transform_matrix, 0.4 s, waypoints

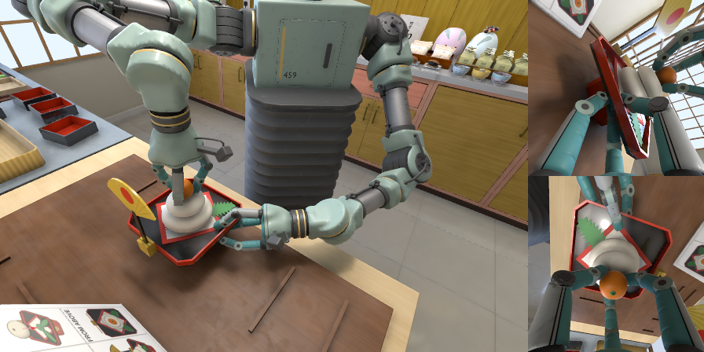R 427 -290 157, -1 0 -100, 62 -79 0, 33, tips 0 -23 145, 9 18 143, -31 6 144. L 456 -225 75, -5 -99 -12, -1 -12 99, 1, tips 0 11 143, 8 -4 149, 0 -5 144. Base. Camera 816 -183 515, -77 10 -63, 8 100 5
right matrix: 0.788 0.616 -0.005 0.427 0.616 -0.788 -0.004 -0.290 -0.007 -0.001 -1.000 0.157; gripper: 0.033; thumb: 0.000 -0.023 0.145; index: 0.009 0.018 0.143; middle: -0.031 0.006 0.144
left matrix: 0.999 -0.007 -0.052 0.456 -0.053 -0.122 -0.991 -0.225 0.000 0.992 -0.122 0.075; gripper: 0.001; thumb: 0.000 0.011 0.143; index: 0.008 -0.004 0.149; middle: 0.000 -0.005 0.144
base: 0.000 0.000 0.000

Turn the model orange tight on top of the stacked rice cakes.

right matrix: 0.767 0.641 -0.009 0.429 0.641 -0.767 -0.004 -0.290 -0.010 -0.003 -1.000 0.155; gripper: 0.018; thumb: 0.000 0.009 0.126; index: -0.017 -0.010 0.115; middle: 0.017 -0.010 0.115
left matrix: 0.998 -0.011 -0.057 0.456 -0.057 -0.122 -0.991 -0.225 0.004 0.992 -0.123 0.075; gripper: 0.039; thumb: 0.000 -0.013 0.127; index: -0.032 0.019 0.108; middle: 0.028 0.016 0.112
